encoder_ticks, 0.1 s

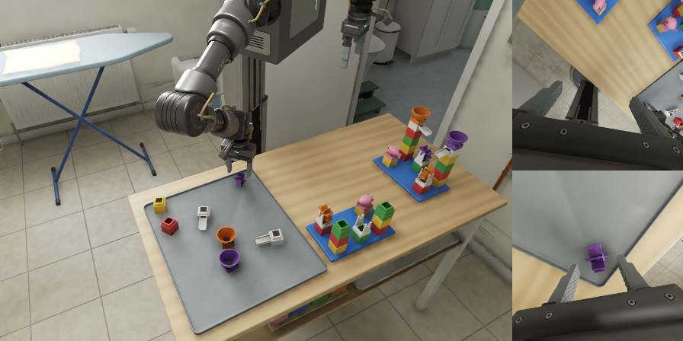R joints 27 74 -109 136 -18 -59 6, 103 -367 72, 0 0 -100, -97 -24 0, 62. L joints 122 -4 -97 126 -63 21 -137, 317 -12 412, 0 0 -100, 0 -100 0, 110. Torso joints 918. Base. Camera 657 -1144 953, -39 62 -68, 85 53 1
2354,2890,812,3595,1848,1372,2120,62,3441,2003,944,3482,1333,2282,489,110,918,0,0,2048

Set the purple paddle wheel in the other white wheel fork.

2335,2865,818,3551,1877,1389,2097,62,3441,2003,944,3481,1333,2282,489,110,917,0,0,2048
